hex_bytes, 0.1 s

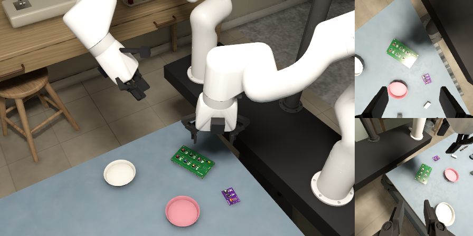R -114 742 815, 59 77 -23, -18 -15 -97, 38. L 92 766 648, -1 100 4, 100 1 -2, 89. Camera 941, 0 73 68, 100 0 0

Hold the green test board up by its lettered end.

7D581984579B88D8AFA1681B7FF86F80680B729000
